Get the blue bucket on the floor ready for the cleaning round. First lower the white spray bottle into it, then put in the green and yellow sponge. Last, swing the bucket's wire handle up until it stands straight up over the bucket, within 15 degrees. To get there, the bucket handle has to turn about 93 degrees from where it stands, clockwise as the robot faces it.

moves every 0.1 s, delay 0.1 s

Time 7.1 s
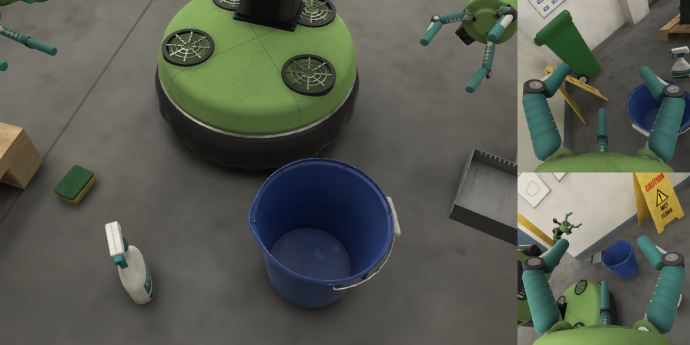C557 R419616384591507460460503409102e389644465 L573618378438507422422507562102e603653481

hold
R501503499499500502500
R502507497498500505497
R504515493495501510500
R506524489492502515500
R508532486490502519500
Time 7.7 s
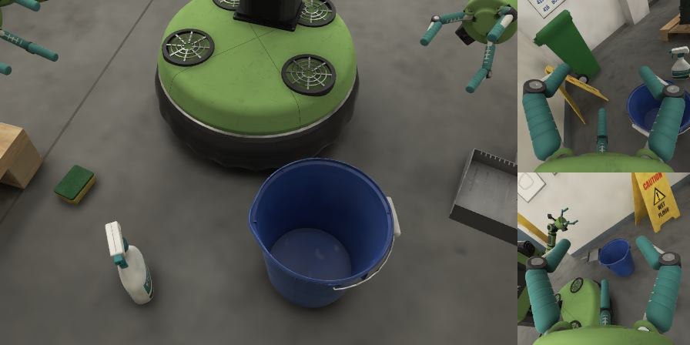C557 R419618383591510460459499409099e389644464 L573618378438507422422507562102e603653481

R510536485489502522497
R509536485488502523500
R509537485488502523500
R508537485488502523500
R508538485488502523496
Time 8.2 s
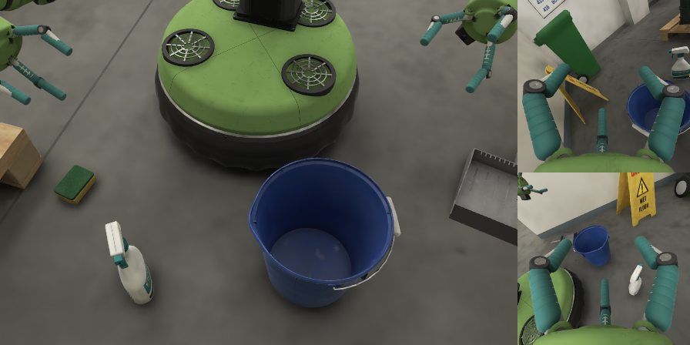C557 R423633376583531453462471412096e390645464 L573618378438507422422507562102e603653481

R507537486488502523500
R507537486488503523500
R506537487488503523500
R505538488488503523496
R504538488488502523500
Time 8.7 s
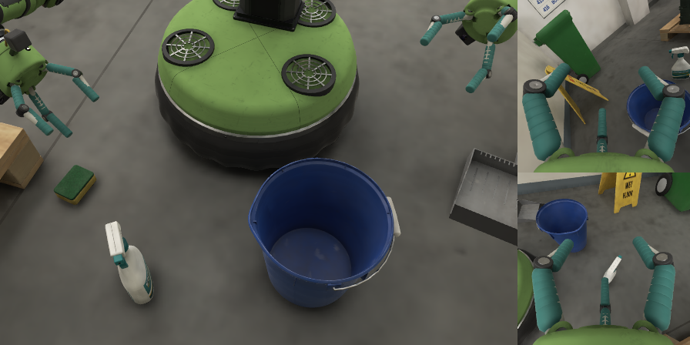C557 R426648371569547444472446421090e391649466 L573618378438507422422507562102e603653481

R504538489488502523500e507513508
R503538489488502523500e508514509
R503538490488502523496e509515510
R502538491488502523500
R501538491488502523500
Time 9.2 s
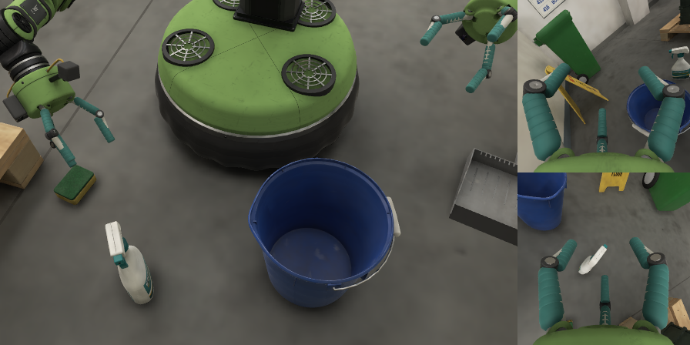C557 R427664366551556434491427432084e394654470 L573618378438507422422507562102e603653481

R501538492488502523500
R501538492488503522500
R501533493490502519500
R501526494492502515497
R500516496495501510500
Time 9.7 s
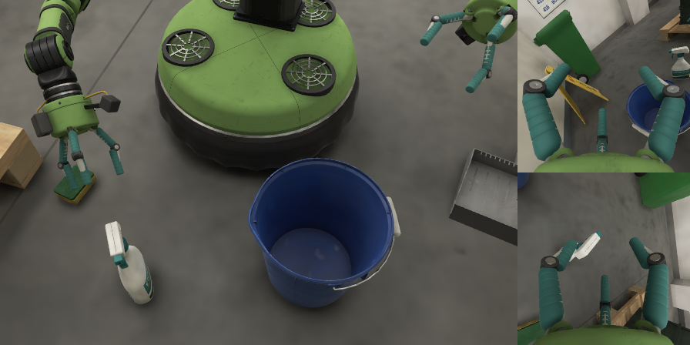C557 R428678363533557424511418443084e398659474 L573618378438507422422507562102e603653481

R500509498497501506500
hold
hold
hold
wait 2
R500501500 L500501500
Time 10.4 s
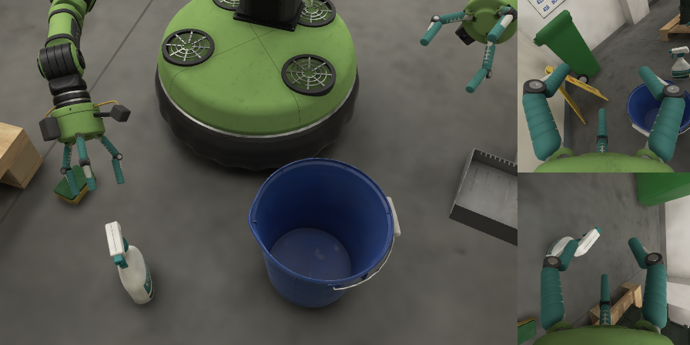C557 R428682362526556421518417447081e400661475 L573618378438507422422507562102e603653481

R500506500e501507500 L500506500e500506500
R500515500e501515500 L500514500e500514500
R500524500e501524500 L500524500e499523500
R500529500e501528500 L500529500e499528501
R500528500e500529500 L500529500e500529500
R500522500e500525500 L500523500e501524499
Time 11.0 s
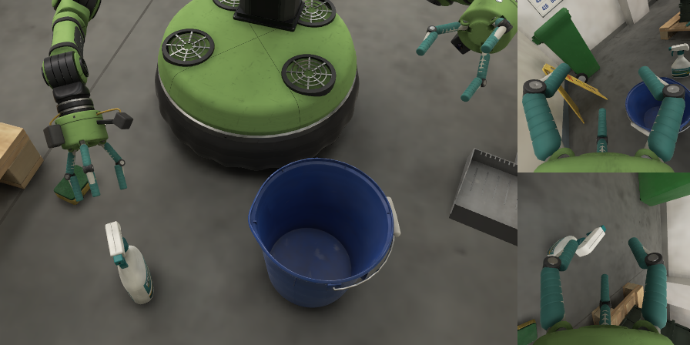C557 R428688362527556421518417447081e400667475 L573624378438507422422507562102e603658481

R500513500
hold
hold
hold
R500501499500500500497
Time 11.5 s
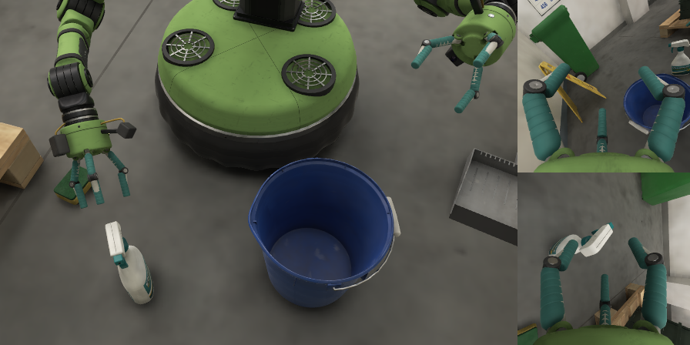C557 R428694362527556421518417447081e400673475 L573630378438507422422507562102e603664481

R501504497
R502507492500500500490
R505513485
R506518479500500500491
R508523475
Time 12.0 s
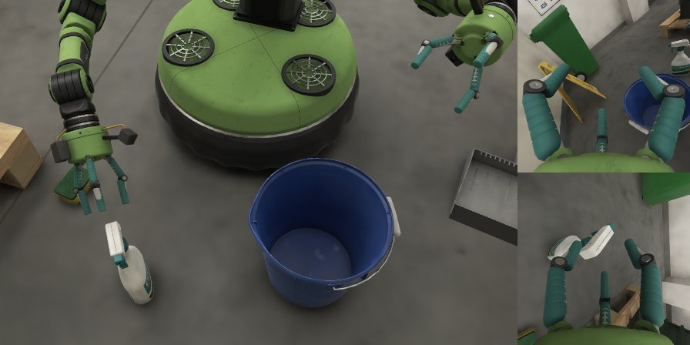C557 R429696359527556421518417447067e401674473 L573630378438507422422507562102e603664481

R508523474500500500496
R507520478
R505514483
R503508491
R501504496
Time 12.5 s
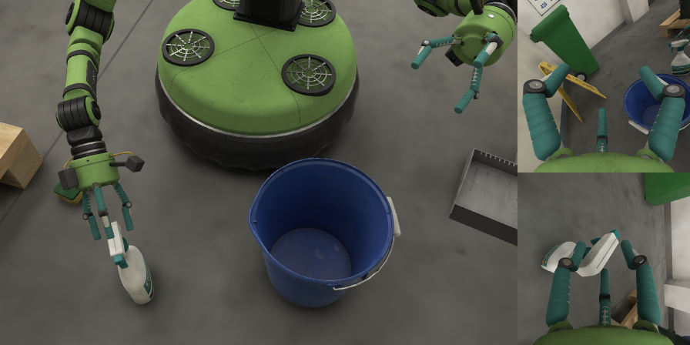C557 R432704350527556421518417447059e407674465 L573630378438507422422507562102e603664481

hold
R500500499500500500460
R500500500500500500460
R500500500500500500460
R500500500500500500460
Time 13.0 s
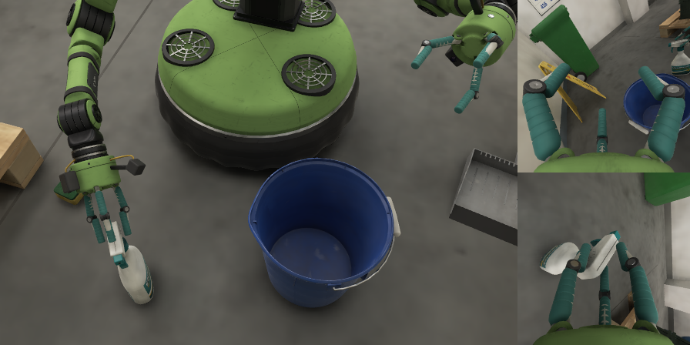C557 R432705349527556421518417447033e408674464 L573630378438507422422507562102e603664481

R500500500500500500471
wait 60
R500494500500498500500
R502485501500496500500
R509470502500492500500
R518453503499489500500
R529442505498487499500
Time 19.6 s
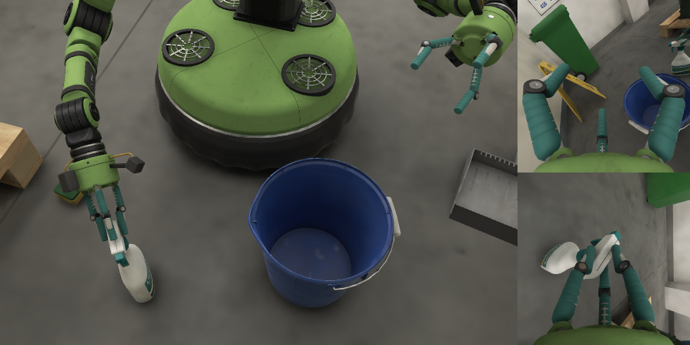C557 R432703350530557423520418447029e406672463 L573630378438507422422507562102e603665481

R537441508499486499500e493487488
R541441510499486499500e496487486
R541440510499486500500e499486482
R542439510498486500500
R542440511499486500500
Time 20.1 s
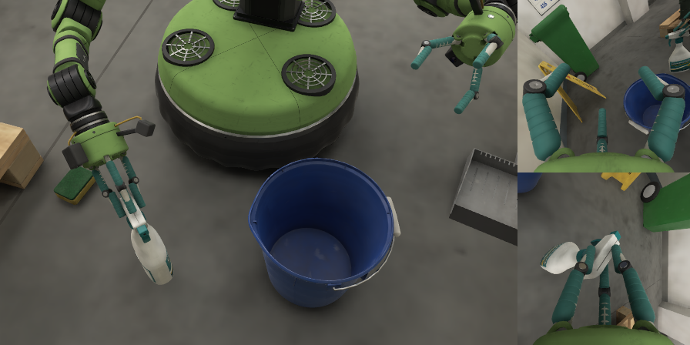C557 R446680353543557430529418451029e403667458 L573630378438507422422507562102e603665481

R543440511499486499500
R542440511499486499500
R542441511499486499500
R542441511499486500500
R543444511499486500500
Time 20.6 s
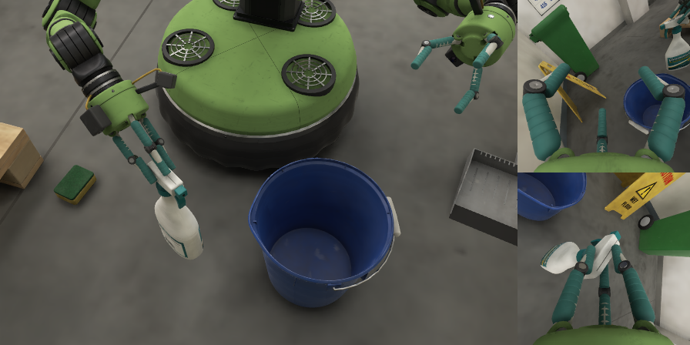C557 R461659357555557439537418457029e405658447 L573630378438507422422507562102e603665481

R545447511499486500500e519475471
R548455512499486499500
R552463513499486499500
R557473515499486499500
R561481516499486499500
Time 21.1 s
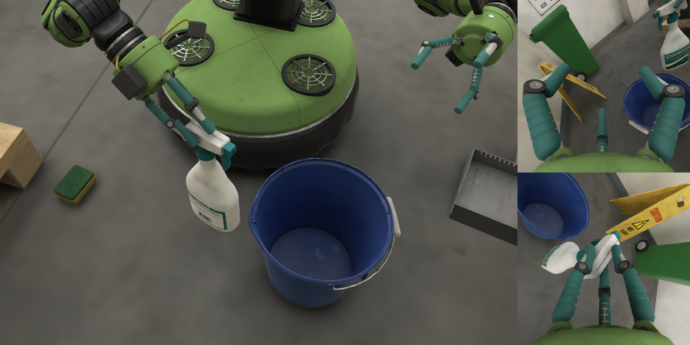C557 R482638362567557452546418466029e412647435 L573630378438507422422507562102e603664481

R565488517499486499500
R567493517499486499500
R568496517499486500500e541493484
R569497517499486500500e544494486
R568497517500486500500
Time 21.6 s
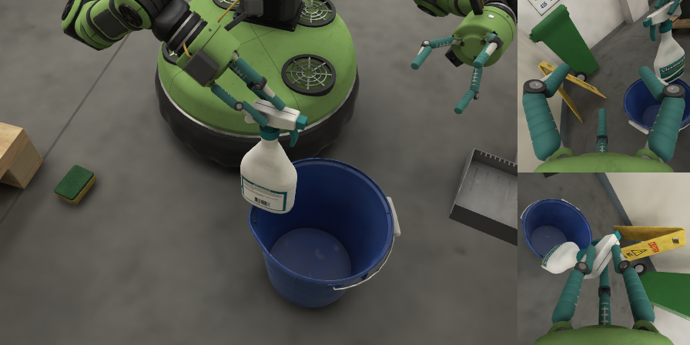C557 R508633368575556466551417477029e425643428 L573630378438507422422507562102e603664481

R565497516500487499500
R553497514500489499500
R539497511500492499500
R522497506
R510497503499498500500
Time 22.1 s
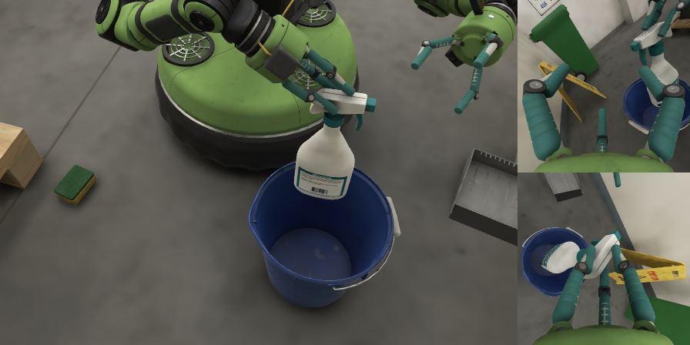C557 R532633374580556479554417485029e442640424 L573630378438507422422507562102e603665481

R502498501
hold
hold
hold
hold
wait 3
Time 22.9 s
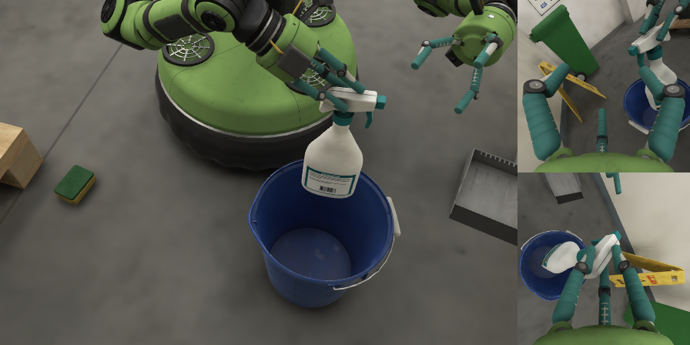C557 R534633375580556480555417487029e444639424 L573630378438507422422507562102e603665481

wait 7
R500506501
R499516501
R499534500
R498548500e496532513
R498560501
R498566501
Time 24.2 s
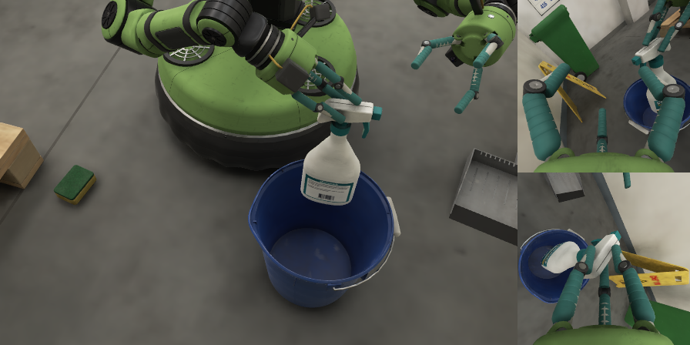C557 R534642374580556480555417487029e442644426 L573630378438507422422507562102e603665481

R499567502
R498568501
R498568501
R498568501e503529520
R498567501e505527520
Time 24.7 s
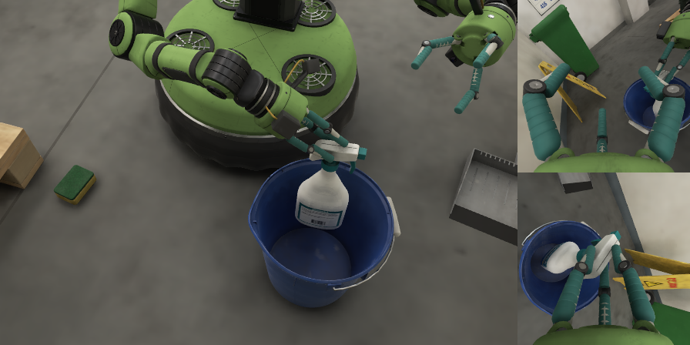C557 R534670375580556480555417487029e441659433 L573630378438507422422507562102e603664481

R498566502e508524519
R499560502
R499553502501500500500
R499540501
R499529501
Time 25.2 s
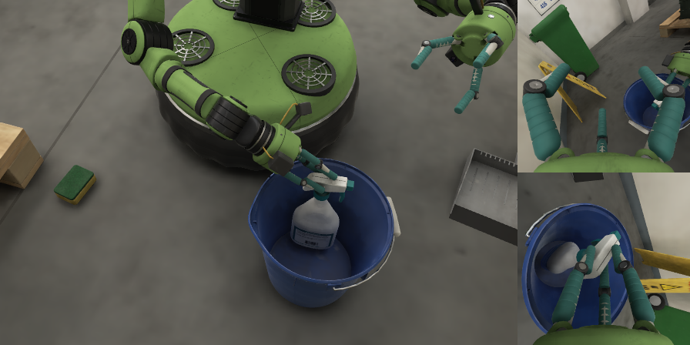C557 R533696375581556480554417487029e444668441 L573630378438507422422507562102e603664481

R499516500
R500509500
R499504500
hold
R498504501500500500500
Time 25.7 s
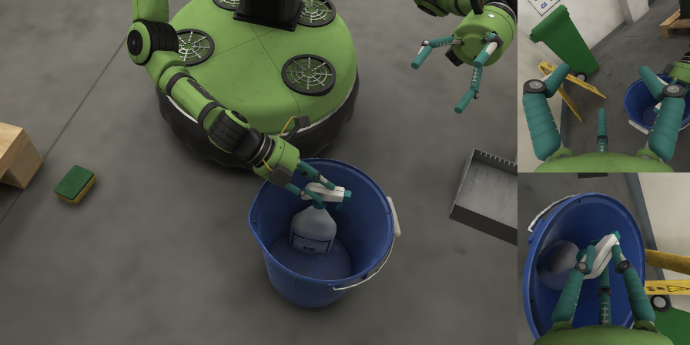C557 R534704375581556481554417487029e446669442 L573630378438507422422507562102e603664481

hold
hold
hold
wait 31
R498504500501500501532
hold
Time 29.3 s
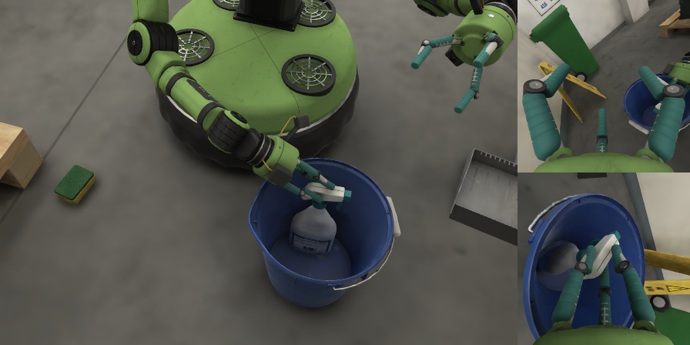C557 R534704375581555480553416487029e446669442 L573630378438507422422507562102e603664481

hold
hold
hold
R498494501500501500500
R495486501500504500504
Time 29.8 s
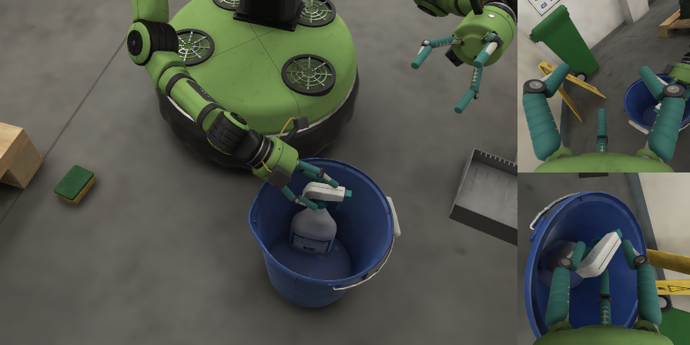C557 R533704375581556481554417486061e446669442 L573630378438507422422507562102e603664481

R485476502500508500500
R474469503500513500505
R458471503500516500500e460512518
R446479503500518499500
R436489502501519499500
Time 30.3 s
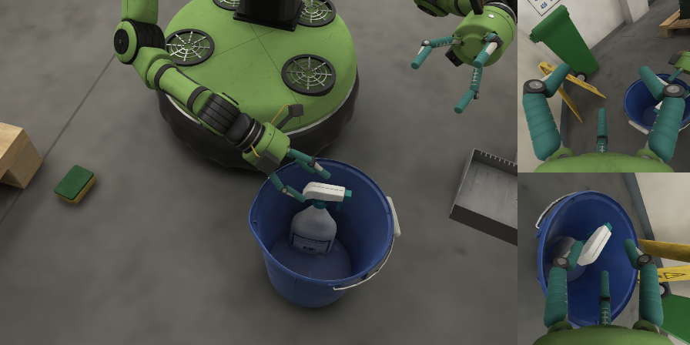C557 R526696376578556471552417480067e436671445 L573630378438507422422507562102e603664481

R431497503501519499505
R428500503501519500500
R427501503501519500503e460509539
R427502503501519500500
R427504504501519500500
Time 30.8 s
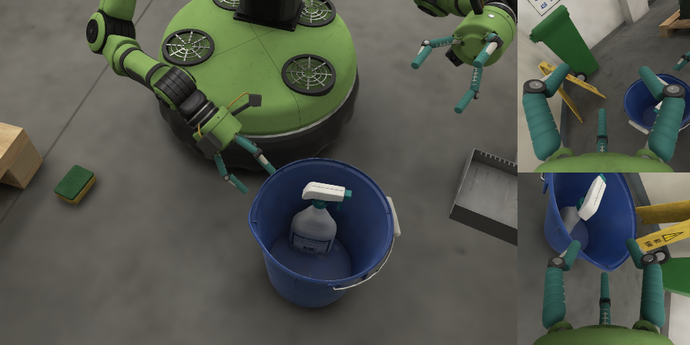C557 R499693377568556452544417466075e418676458 L573630378438507422422507562102e603665481

R428507506500519500500
R430510508500519500505
R432514511500519500500
R434517513501520500503
R436522516501520500500e485501549
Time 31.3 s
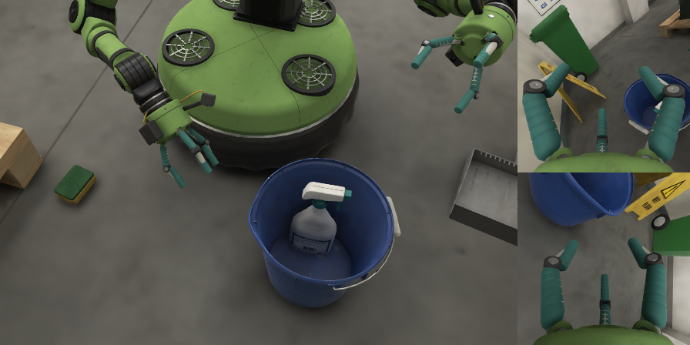C557 R470695379553556436534417455080e405677475 L573630378438507422422507562102e603665481

R438525518501519499503e489501549
R440530521500519500500
R441534523500519500500
R443537525500519500500
R443539526501520500505
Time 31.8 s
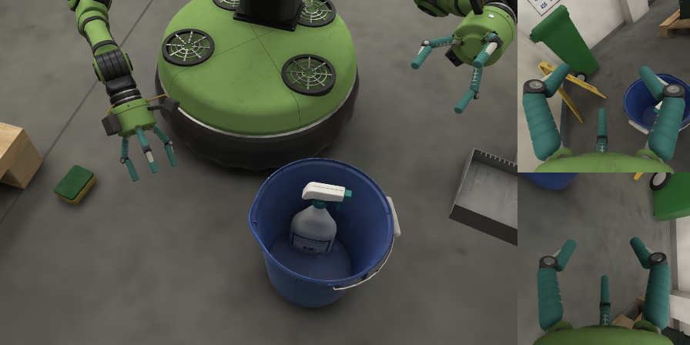C557 R448704385537556426521417448085e400677494 L573630378438507422422507562102e603665481

R444540527501520500500
R445540528501520500503e519506541
R445540528501519500500e530510538
R445540528501519500503e536513533
R444540528501520500500e540514527
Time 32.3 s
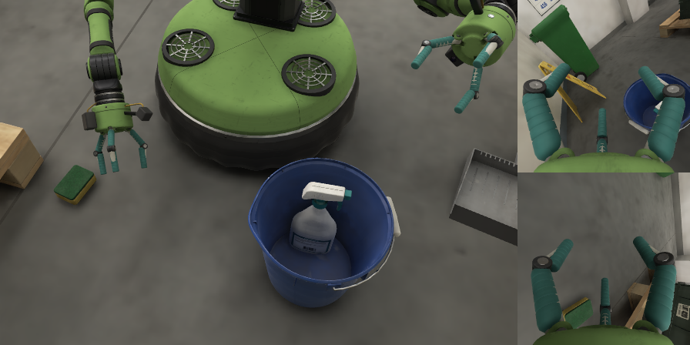C557 R425720396516557419506418444093e404678512 L573630378438507422422507562102e603665481

R444541529501520500503e536512521
R444541529501520500500e534511514
R444541530501520500500e528509508
R445540529500520500500e522508503
R446539528500519500503e518508498
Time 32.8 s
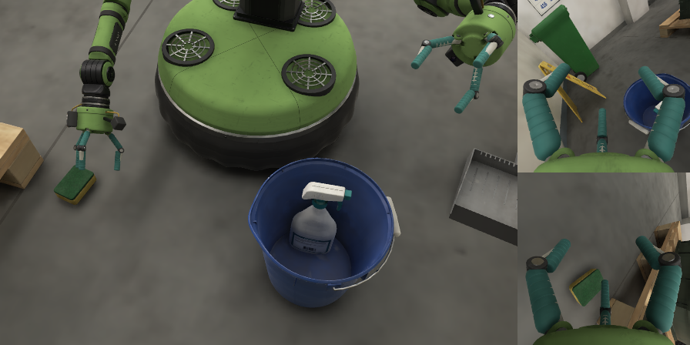C557 R402736407495558418490418443099e417682520 L573630378438507422422507562102e603664481

R454534524500517500500
R465526519501513500500
R478516512
R489508506501504501500
hold
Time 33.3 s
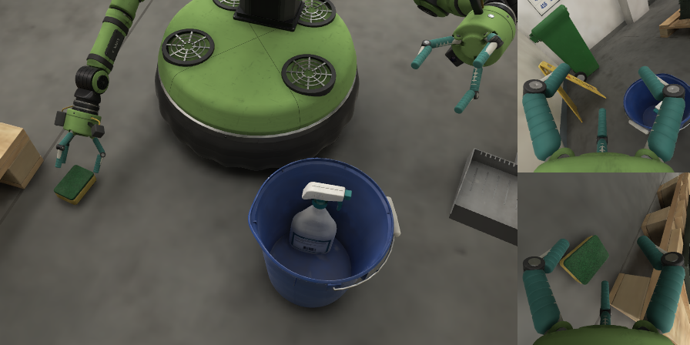C557 R383750418476558422477419447102e421685519 L573630378438507422422507562102e603665481

R499501500
R499500500500501500500
hold
R500500500
R500501500
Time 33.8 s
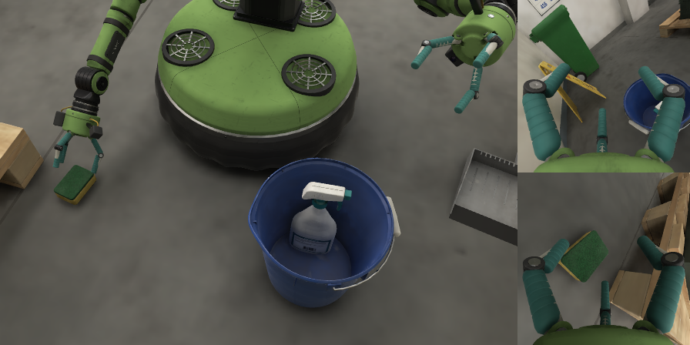C557 R381751418474558423476419447102e422685518 L573630378438507422422507562102e603665481

R500504499
R499509498
R498516496
R498521494
R497525493
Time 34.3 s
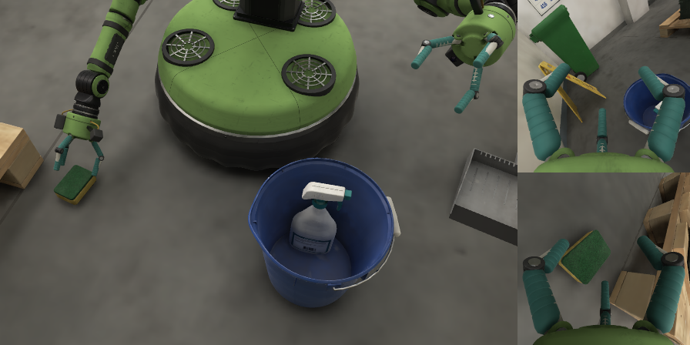C557 R381754417474558423476419447102e421685517 L573630378438507422422507562102e603665481

R497525494
R497521496
R497514497
R498508499
hold
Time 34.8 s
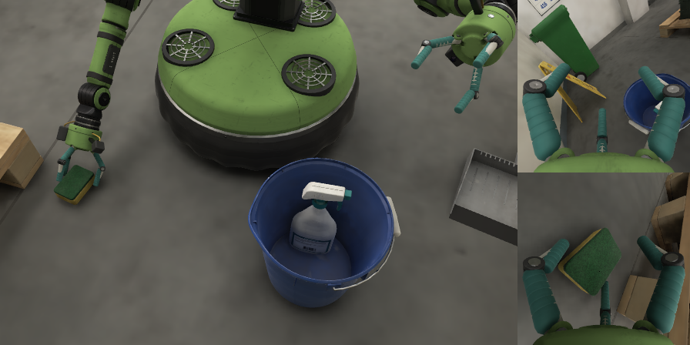C557 R380762415474558423476419447102e416685510 L573630378438507422422507562102e603665481

R500501500
R500500500500500500460
R500500500500500500460
R500500500500500500460
R500500500500500500460
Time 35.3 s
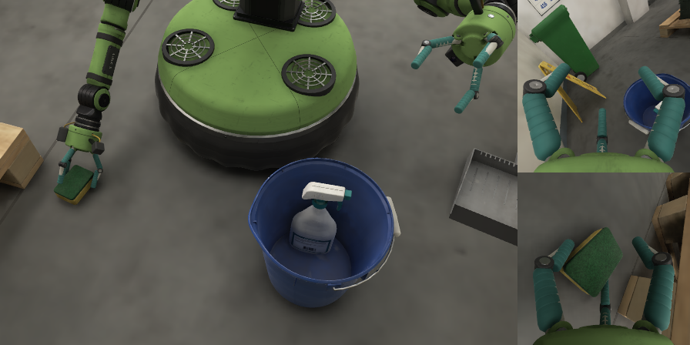C557 R380763415474558423476419447090e416685509 L573630378438507422422507562102e603665481

R500500500500500500479
hold
hold
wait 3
R501492500500497500500 L496507498502502499500
R503483499501493499500 L491515496504505498500
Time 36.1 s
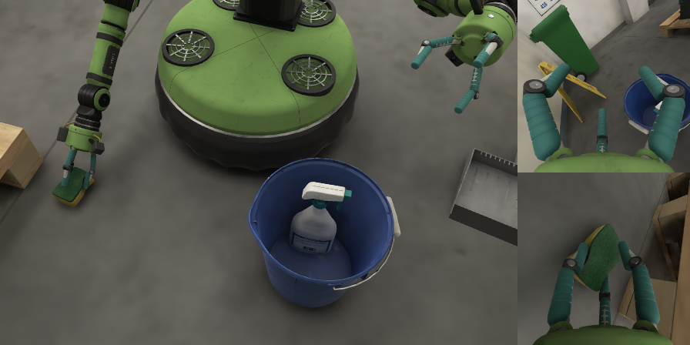C557 R380763415474558423476419447051e416685509 L573630378438507422422507562102e603665481

R512470495502486498500 L482530492508509496500
R524461491502481496500 L475542489511513495500
R539456487503477496500 L469551487514516494500
R550455484503476495500 L467555486515518493500
R557455482503475495500 L465556486515518493500
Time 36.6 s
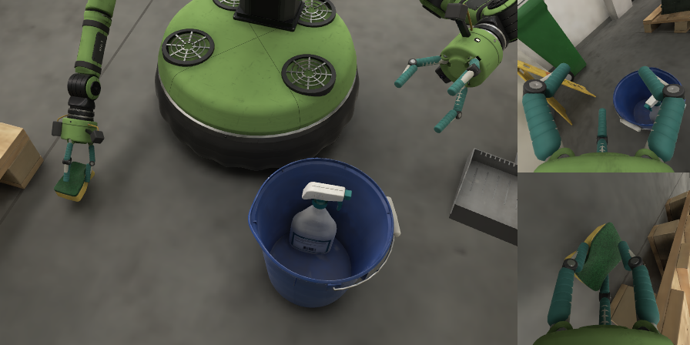C557 R385752413489560421484420442051e405678514 L566642375429518432431503572102e606663477

R560455481503475495500 L465554487515518492500
R560455481503474495500 L463551489515518492500
R560455481503474495500 L461547491515518492500
R559455482503474495500 L458543494516518492500
R559454482503475495500 L456539496516517492500
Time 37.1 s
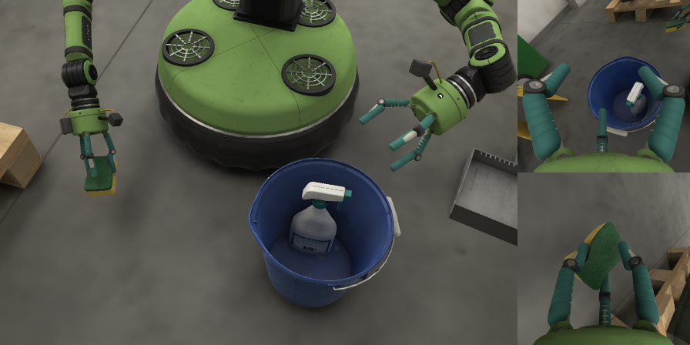C557 R406735406517563424499423436051e392669511 L553661370418535455449493586102e611656461

R559453482503475496500 L455534499516517492500
R559453481502474496500 L454530500515517492500
R559453481502474495500 L451524503515517493500
R558453481502474495500 L448520504515517493500
R558453481503474495500 L444515507515518493500
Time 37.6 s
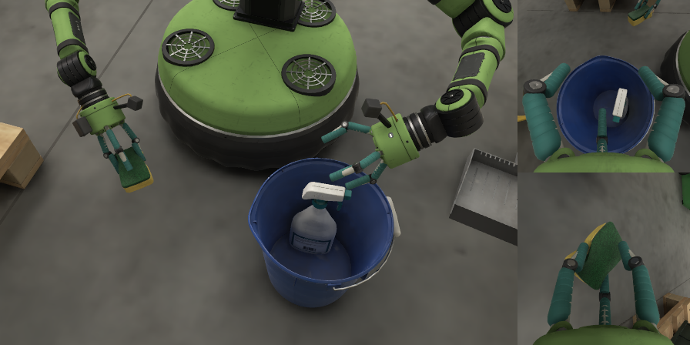C557 R429717399544564437517426435051e387664499 L535676369415551486471478593102e610650439

R557453482503475496500 L441511509515518493500
R557453482503475495500 L438507511515518493500
R557453482503475495500 L437503513515518492500
R556454482503475495500 L437501514514518492500
R554455484503476496500 L439500514513517493500
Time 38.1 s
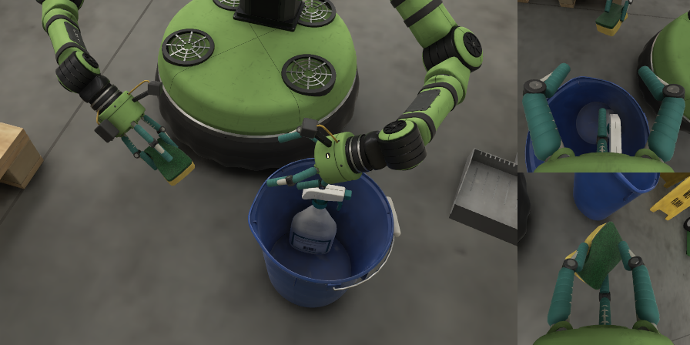C557 R455697391568562462535426442051e390665477 L509682373422558521493457590102e592657419

R544463487502480497500 L450500511511514494500
R533472490501485498500 L462500509509511496500
R519484494 L478500505
R509492497500496499500
hold
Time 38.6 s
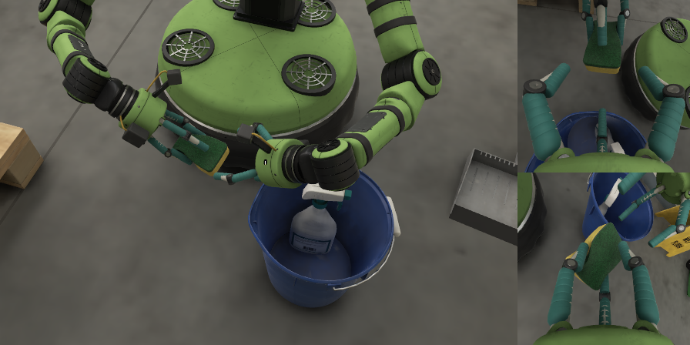C557 R472683386578560484546426451051e399663457 L490682377433559545506444583102e571658406

hold
hold
L498502501500500500500
L495504503501501500500
L490509507501502499500
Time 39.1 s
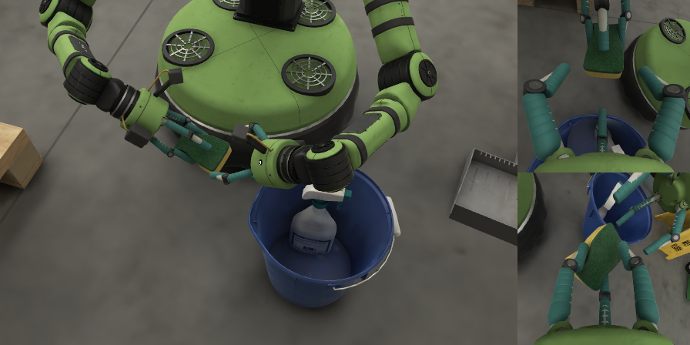C557 R472682385579560484547426452051e399662457 L489682377433559545506444583102e570658406

L485513510502503499500
L482516513502503499500
L481516513502503499500
L484513512502503499500
L488510508
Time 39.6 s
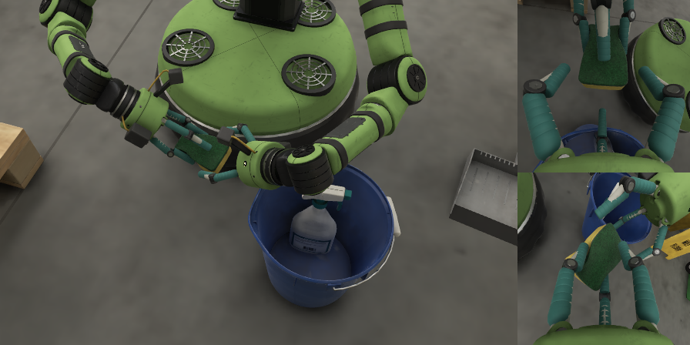C557 R472682385579560484546426452051e399662457 L483688381436558549509442581102e566660406

L493506505
L497503502
hold
L500500500500500500460
L500500500500500500460
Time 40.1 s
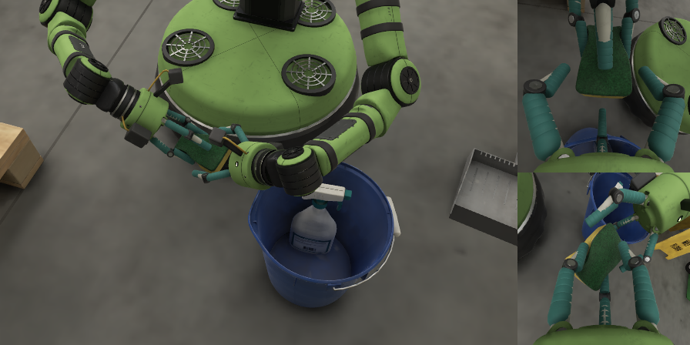C557 R472682385579560484546426452051e399662457 L481690383437558551510441580102e563662406

L500500500500500500460
L500500500500500500466
hold
hold
hold
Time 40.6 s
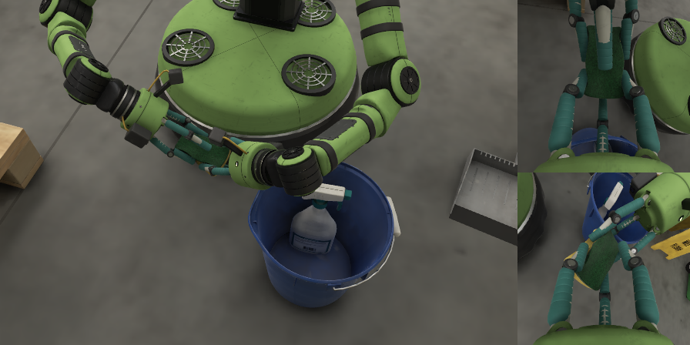C557 R472682385579560484547426451051e399662457 L481690383437558551510441580051e563662406

hold
hold
hold
hold
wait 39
R500500500500500500540
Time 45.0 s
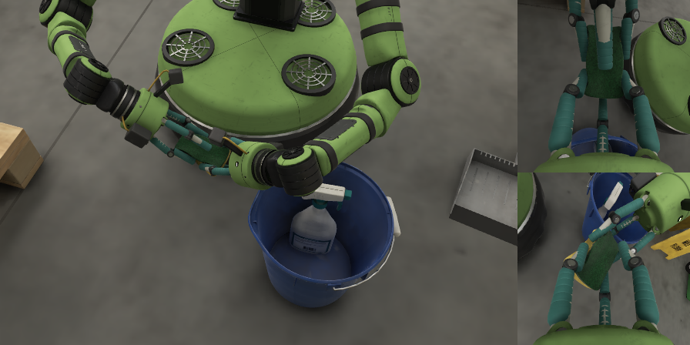C557 R472682385579560484547426452051e399662457 L481690383437558551510441580051e563662406

R500500500500500500540
R500500500500500500540
hold
hold
hold
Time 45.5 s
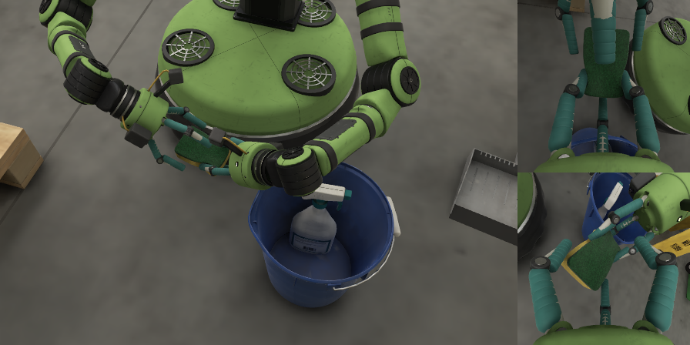C557 R472682385579560484546426452095e399662457 L481690383437558551509441580051e563662406

R499499500 L501499499
R494495501 L506500497
R486489503500500500503 L514500493500500499500
R473479505 L528502485498499496500
R462472507500500500505 L541503477496497492500
R455466509 L554504469493495487500
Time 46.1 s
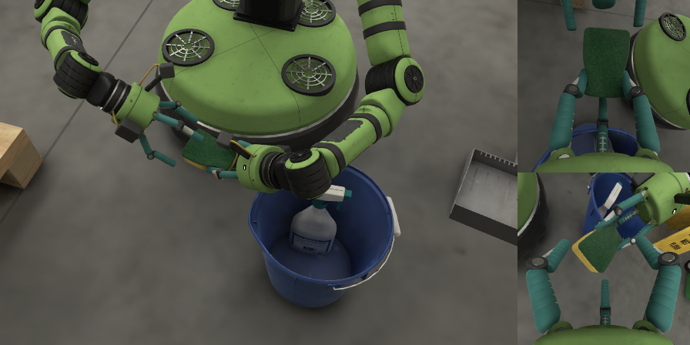C557 R469680386579560484546426451098e397661458 L484690381437559551509441580051e565661406

R455465509 L561505466491493484500
R462471508 L565506464490492481500
R473479506 L567507464489492480500
R485488504 L567507463489492480500
L567508464489492480500
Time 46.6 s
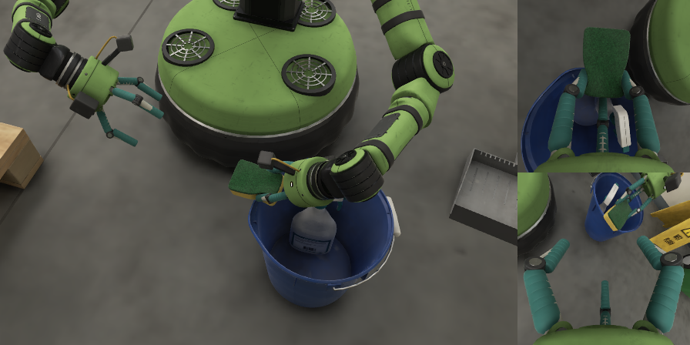C557 R452667389579560484546426452101e389654462 L510692367450579535487453587051e576653405

L566507464489492480500
R499500500 L563508466490493480500
L553506472492494484500
L539504479494496488500
L522502488
